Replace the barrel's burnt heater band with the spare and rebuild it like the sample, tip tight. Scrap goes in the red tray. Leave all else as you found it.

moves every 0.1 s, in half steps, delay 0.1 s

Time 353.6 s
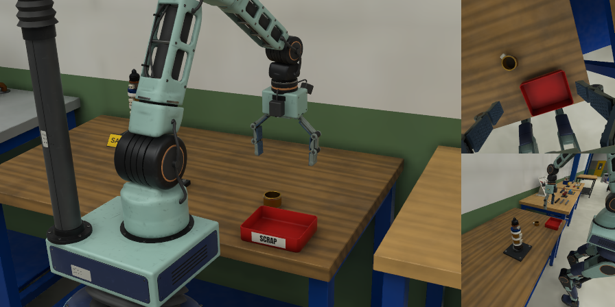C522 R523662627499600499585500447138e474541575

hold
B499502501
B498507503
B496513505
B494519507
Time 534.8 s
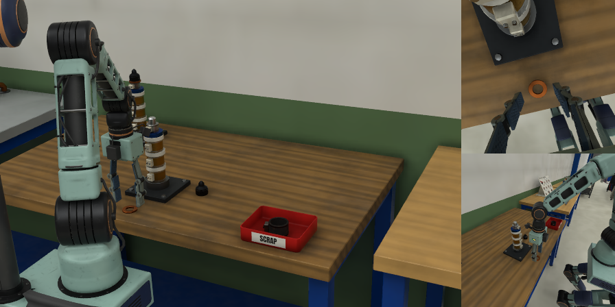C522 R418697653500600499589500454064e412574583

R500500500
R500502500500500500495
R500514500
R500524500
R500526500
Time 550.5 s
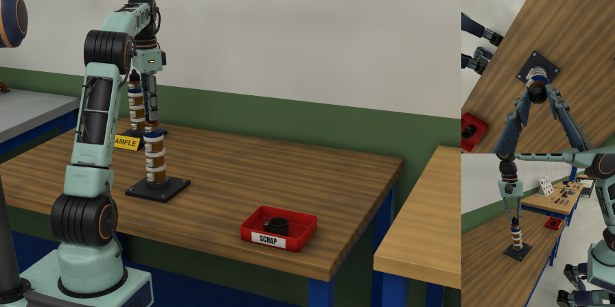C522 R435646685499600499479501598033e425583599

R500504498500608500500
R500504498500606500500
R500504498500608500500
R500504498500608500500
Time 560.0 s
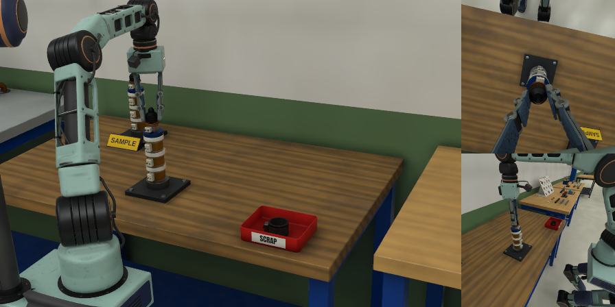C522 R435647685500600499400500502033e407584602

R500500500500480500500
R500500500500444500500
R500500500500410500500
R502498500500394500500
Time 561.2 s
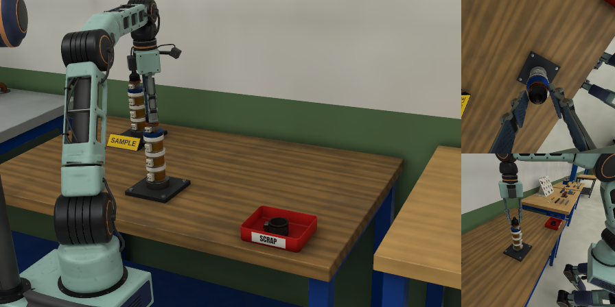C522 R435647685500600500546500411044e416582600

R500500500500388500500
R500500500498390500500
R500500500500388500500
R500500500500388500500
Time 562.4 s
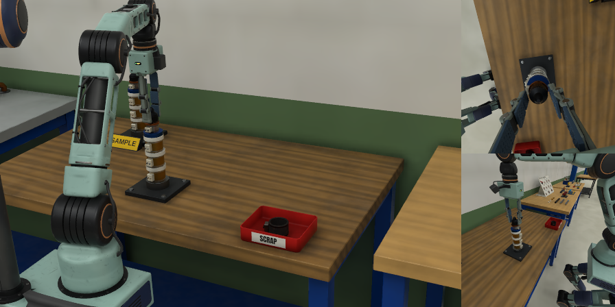C522 R434647685499600499515501599044e425582598

R500500500500388500500
R500500500500390500500
R500500500500398500500
R500500500500436500500
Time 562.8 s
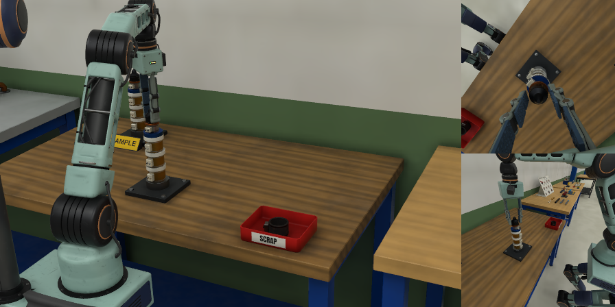C522 R435647685499600499438500579044e428583598

R500500500500478500484
R500500500500502500500
R500500500500518500500
R500500500500556500500
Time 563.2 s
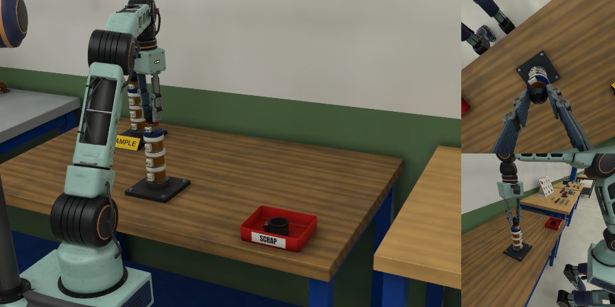C522 R435647685499600499435500576033e428583598

R500500500500592500500
R500500500500610500500
R502500500500612500493
R502500500500612500504
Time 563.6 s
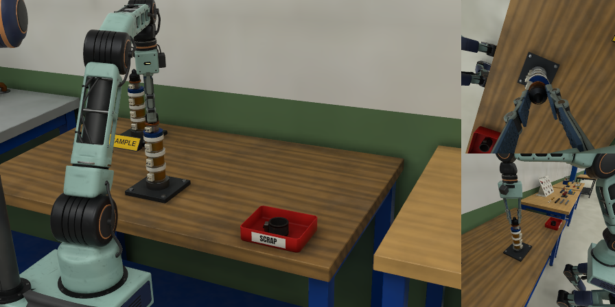C522 R434647685499600499504501600033e425582598

R502500498500612500500
R502500498500612498500
R502500498500610498500
R502500498500610500500
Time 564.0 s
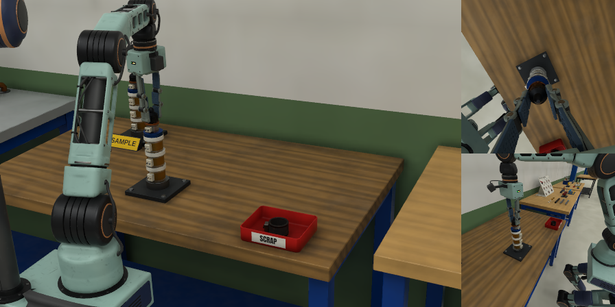C522 R434647685500600500577501564033e422582598

R502500498500612500500
R500500498498612500500
R500500498498612500500
R500500498500612500500
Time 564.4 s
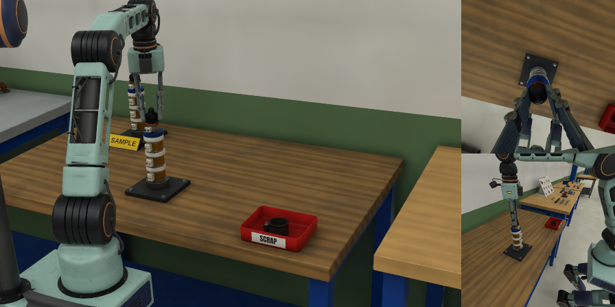C522 R435647685500600499599500485033e420582599

R500500498500612500500
R500500498500610500500e478500505
R500500498500610500500
R500500498500610500500
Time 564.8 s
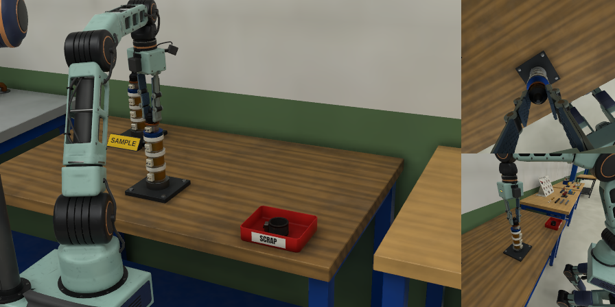C522 R435647685500600499555499417033e416582600

R500500498500612500500
R500500498500614500500
R500500498500612500500
R500500498500612500500
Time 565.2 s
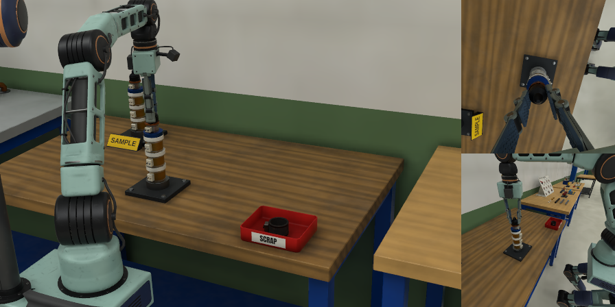C522 R435647685500600499475499403033e413583601

R500500498500610500500
R500500498500610500500
R500500498500612500500
R500500500500612500500
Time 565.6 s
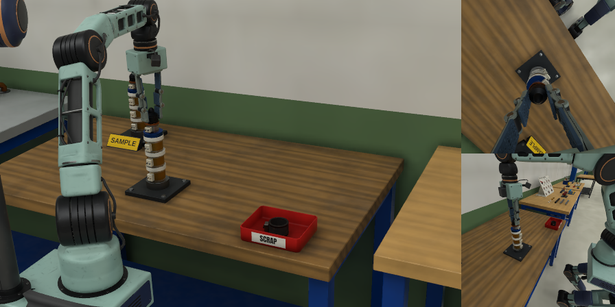C522 R435647685499600499411499454033e410584602

R500500500500604500500
R500500500500564500500
R500500500500524500500
hold
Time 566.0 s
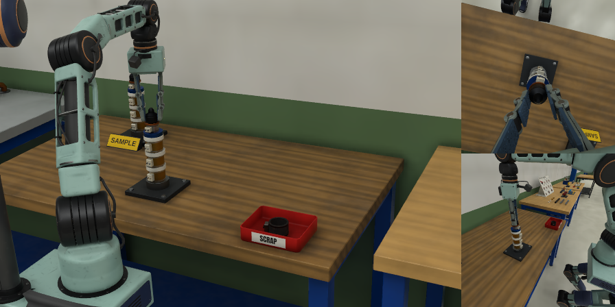C522 R435647685499600499400499502033e408584602

hold
R500500500500494500511
R500500500500480500500
R500500500500444500500
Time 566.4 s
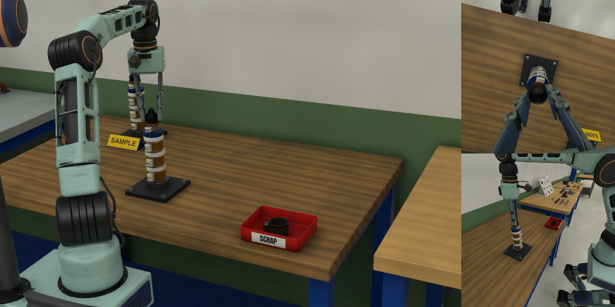C522 R435647685499600499400499496041e408584602

R500500500500408500500
R500500500500392500500
R500500500500388500500
R500500500500388500500
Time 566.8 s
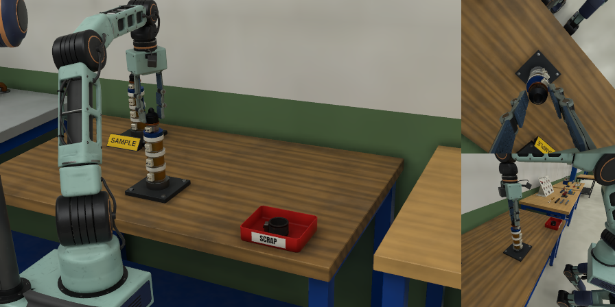C522 R435647685500600499430499429044e411583601

R500500500500388500500
R500500500500388500500
R500500500500390500500
R500500500500388500500
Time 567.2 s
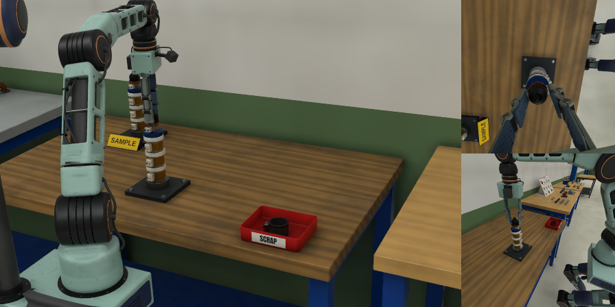C522 R435647685500600499507499400044e414582600

R500498500500390500500
R500498500500388500500
R500500500500388500500
R500500500498390500500
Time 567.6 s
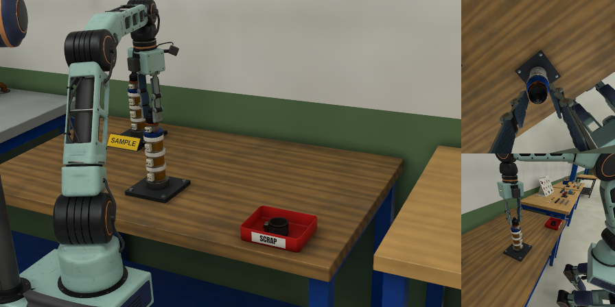C522 R435647685500600500578500437044e418582599

R500500500498388500500
R500502500500390500500e506500499
R500500500500390500500
R498500500500388500500
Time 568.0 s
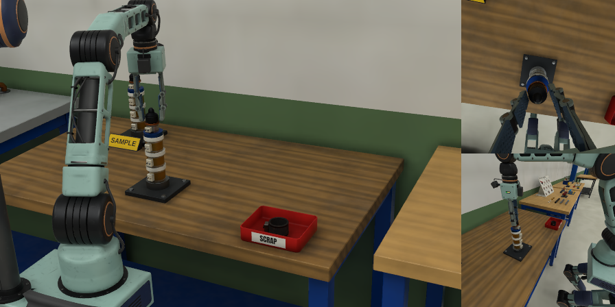C522 R434647685500600499599500516044e420582599

R500500500500388500500
R500500500500388500500
R500500500500390500500
R500500500500388500500
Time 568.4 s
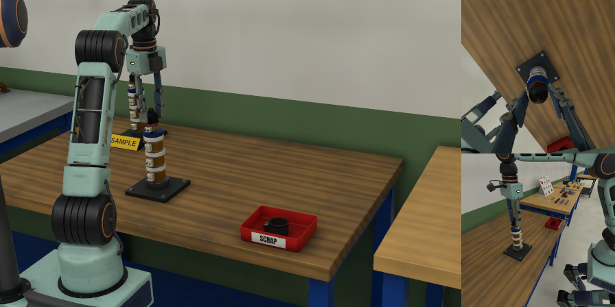C522 R434647685500600499554501584044e423582598

R500500500500388500500
R500500500500390500500
R500500500500388500500
R500500500500388500500
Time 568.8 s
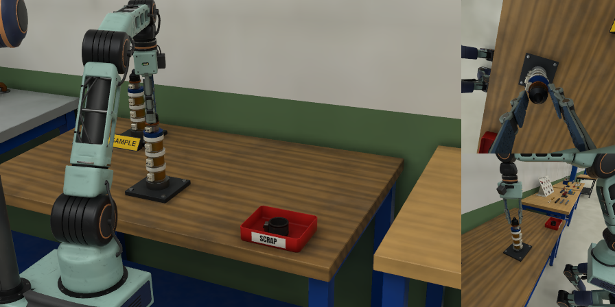C522 R434647685499600499473500596044e426582598

R500500500500398498500
R500500500500436500500
R500500500500478500485
R500500500500502500500
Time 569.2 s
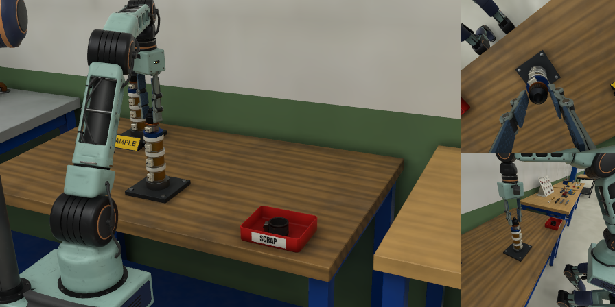C522 R435647685500600499431500572042e428583598

R500500500500518500500
R500500500500556500500
R500500500500592500500
R500500500500608500493
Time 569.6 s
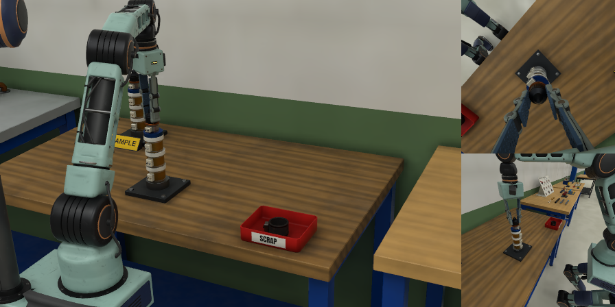C522 R434647685500600499463501593033e427582598

R500500500500612500504
R500500500500610500500
R502500498500612500500
R502500498500612500500
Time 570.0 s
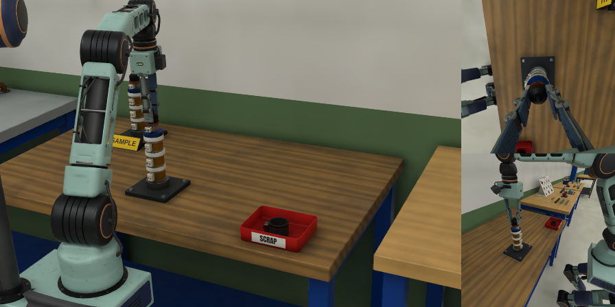C522 R434647685499600499545501589033e424582598

R500500498500610500500
R500500498500610500500
R500500498500612500500
R500500498500612500500
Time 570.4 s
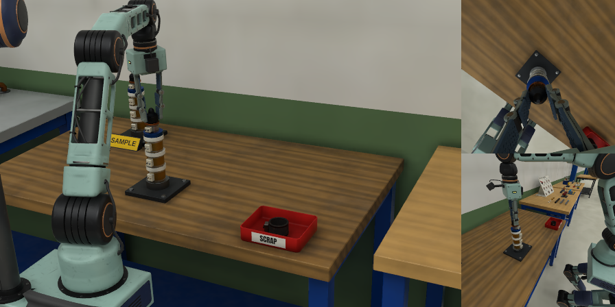C522 R435647685500600500596500527033e421582599

R500500498500612500500
R500500498500610500500
R500500498500610500500
R500500498500610500500
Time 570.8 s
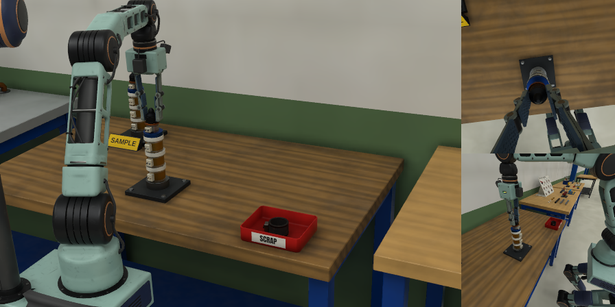C522 R435647685500600500585500447033e418582599

R500500498500612502500e481502507
R500500498500612502500
R500500498500612500500
R500500498500610500500
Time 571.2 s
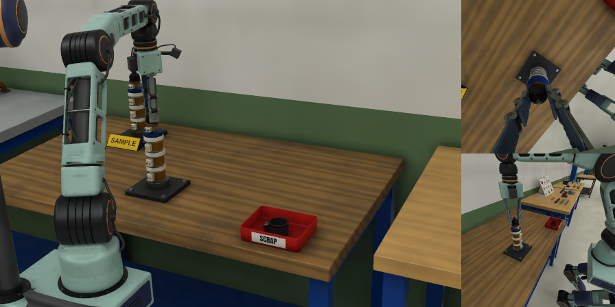C522 R435648685500600499517499401033e414583600

R500500498500612500500
R500500498500612500500
R500500498500612500500
R500500498500612500500
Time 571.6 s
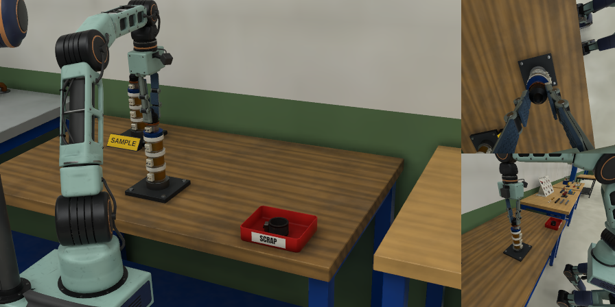C522 R435648685499600500438499422033e411583601

R500500500500612500500
R500500500500610500500
R500500500500602500500
R500500500500564500500
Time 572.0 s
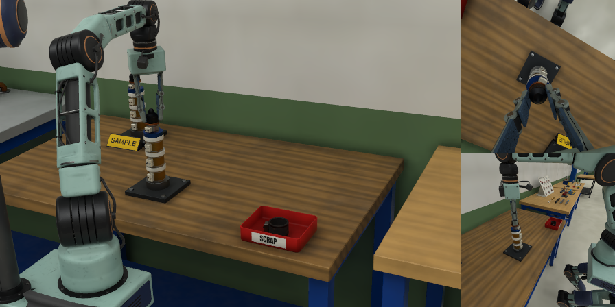C522 R435648685500600500400500491033e408584602

R500500500500524500500
R500500500500504500500
hold
R500500500500500500511
R500500500500494500500
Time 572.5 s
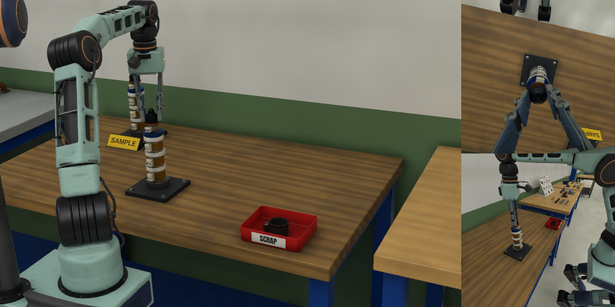C522 R435648685500600499400500502033e407584602

R500500500500480500500
R500500500500444500500
R500500500500410500500
R502500500500392500500
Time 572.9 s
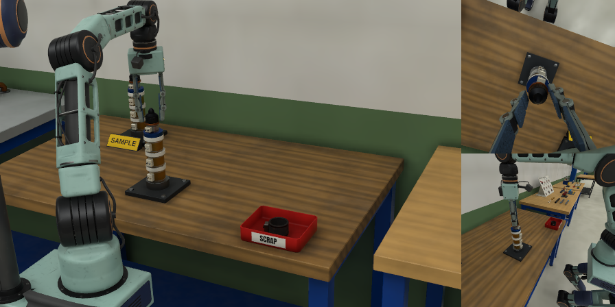C522 R434648685500600499404500473044e409583601

R500500500500388500500
R500500500500388500500
R500500500500390500500
R500500500500388500500
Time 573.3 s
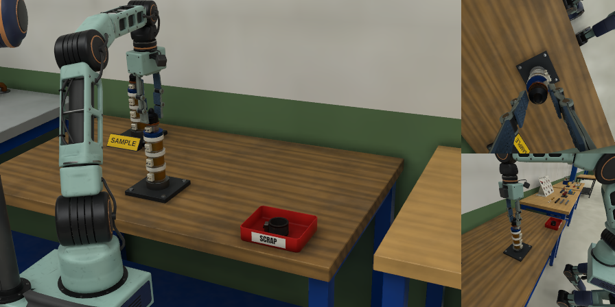C522 R435648685500600500455499411044e413583600

R500500500500388500500
R500500500500388500500
R500498500500390500500
R500498500500388500500
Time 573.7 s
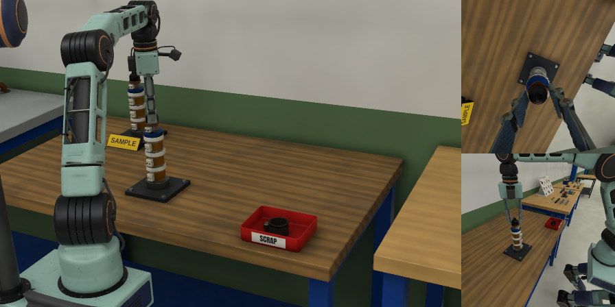C522 R435648685499600499536500407044e416582600

R500500500500388498500
R500500500500390500500
R500500500498388500500
R502500500500388500500
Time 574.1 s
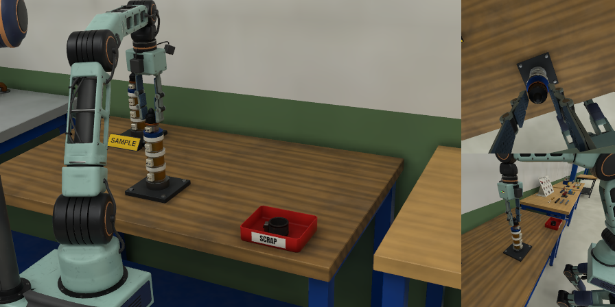C522 R435647685499600499594500465044e419582599

R498502500500390500500e506498497
R500500498500388500500
R498500500500390500500
R500500500500388500500
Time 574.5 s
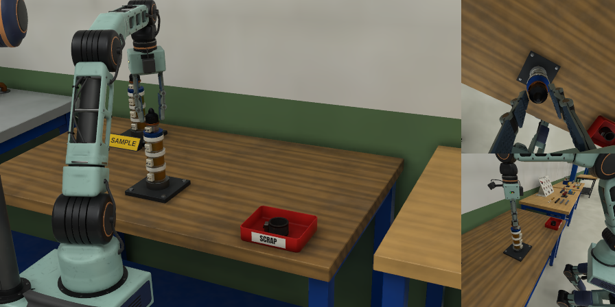C522 R435648685500600499589501546044e422582598

R500500500500388500500
R500500500500388500500
R500500500500390500500
R500500500500388500500
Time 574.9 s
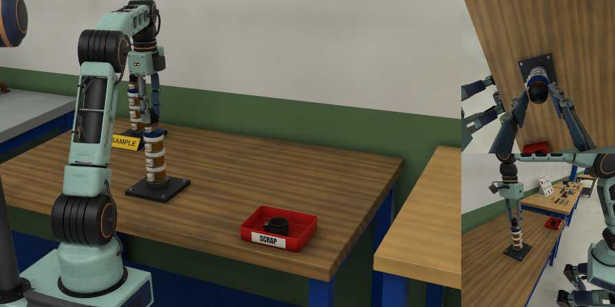C522 R435648685499600499526501597044e425582598

R500500500500388498500
R500500500500390500500
R500500500500396500500
R502500500500436500500
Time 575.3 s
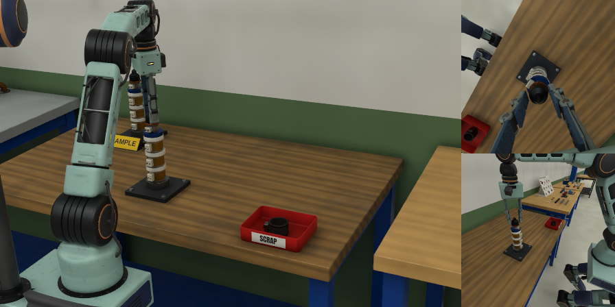C522 R435648685500600499446501584044e428582598

R500500500500478500460
R498500500500502500460
R500500500500518500460
R500500500500552500467
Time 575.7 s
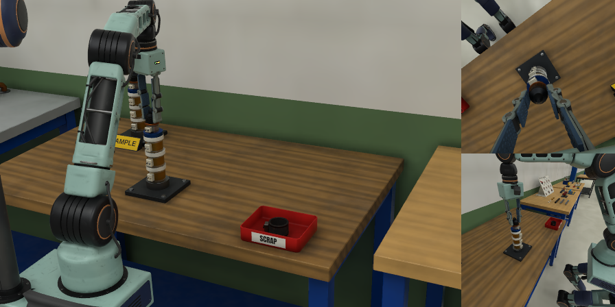C522 R435648685500600499433500574033e428582598

R500500500500586500500
R500500500500600500500
R500500500500602500500
R500500500500602500500
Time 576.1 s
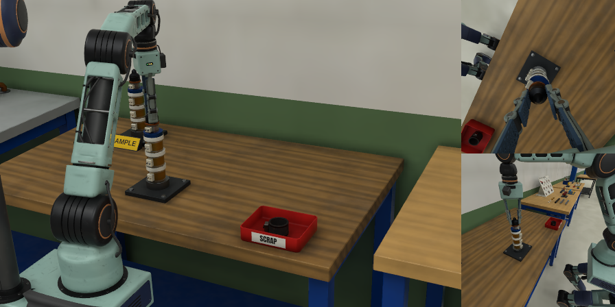C522 R435648685500600499489501599033e426582598

R500500498500604500500
R500500498500602500500
R500500498500602500500
R500500498500604500500
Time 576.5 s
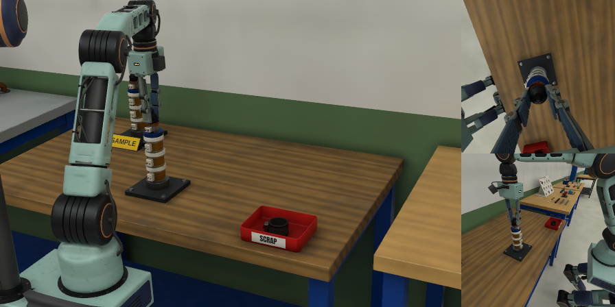C522 R435648685500600499561501579033e423582599

R500500498500600500500
R500500498500582500500
R500500498500564500500
R500500498500558500500
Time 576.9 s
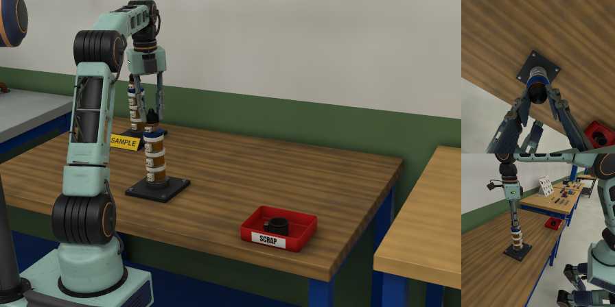C522 R435648685499600499597501523033e421582599

R500500498500554500500
R500500498500554500500
R500500498500554500500
R500500498500554500500
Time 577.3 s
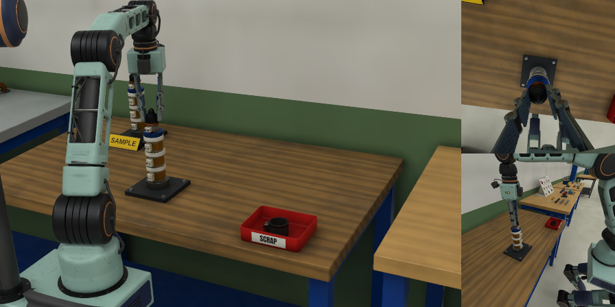C522 R435648685499600499598500482033e419582599

R500500498500554500500
R500500498500556500500
R500500498500556500500
R500500498500556500500
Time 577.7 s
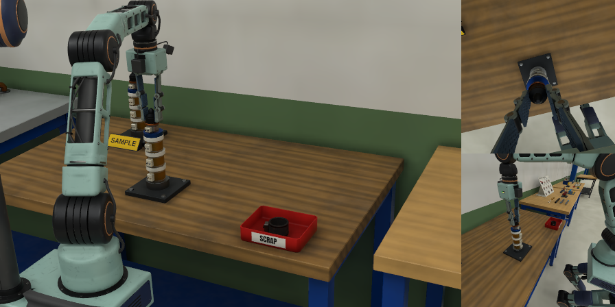C522 R435648685499600499583500444033e418582599

R500500498500556500500e484502502
R500500498500556500500
R500500498500556500500
R500500498500556500500
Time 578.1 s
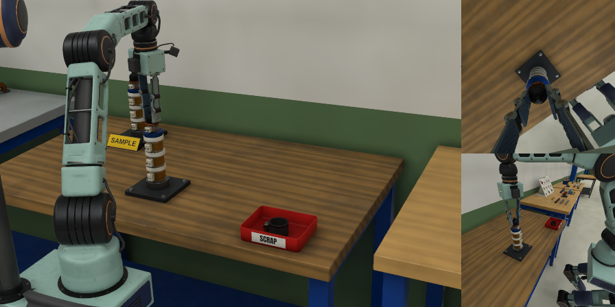C522 R435648685499600499554500416033e415583600

R500500498500554500500
R500500498500542500500
R500500498500528500500
R500500498500522500500
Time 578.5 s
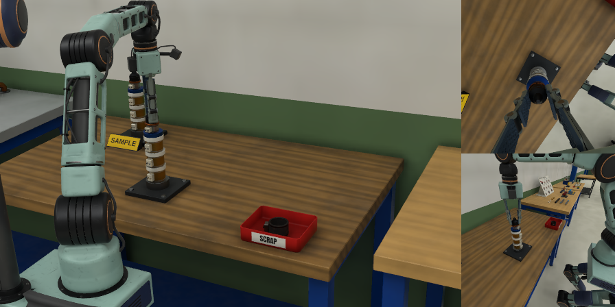C522 R435648685499600499524499403033e414583600

R500500498500522500500
R500500498500522500500
R500500498500522500500
R500500498500522500500
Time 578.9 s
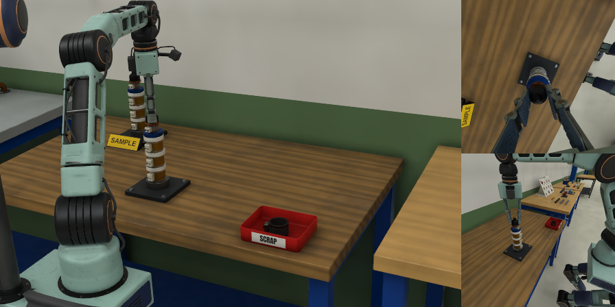C522 R435648685499600499510499401033e414583600

R500500498500522500500
R500500498500520500500
R500500498500520500500
R500500498500522500500
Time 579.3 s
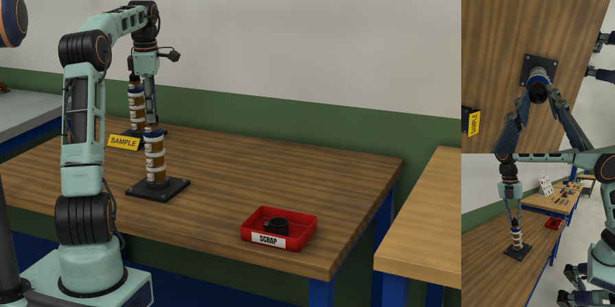C522 R435648685499600499497499400033e413583600

R500500500500498500500
hold
hold
hold
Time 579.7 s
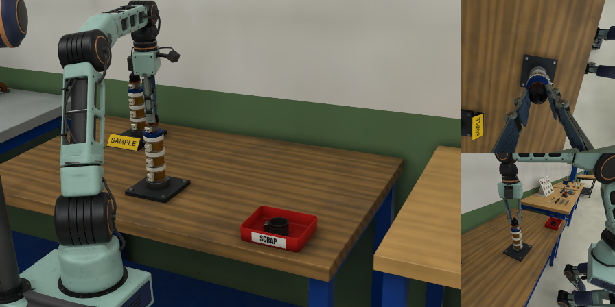C522 R435648685499600499495499400033e413583601

hold
R500500500500496500529
hold
R500500500500496500500
hold
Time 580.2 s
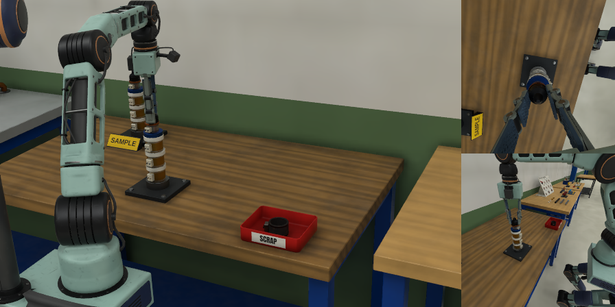C522 R435648685499600499496499400044e413583601

hold
hold
R500496500
R500480500
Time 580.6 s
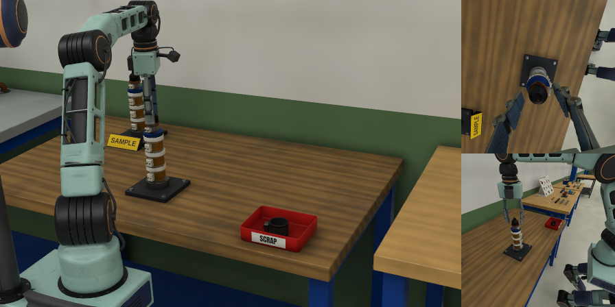C522 R435648685499600499497499400062e414583601

R500460498
R497438492
R492424485500500500528
R484438470
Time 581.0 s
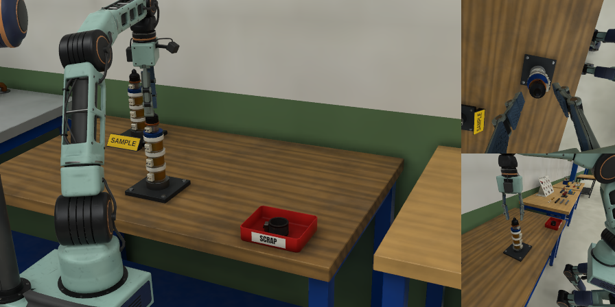C522 R434637684499600499497499400062e414583600

R478462457
R480478456
R486488470
R492498487
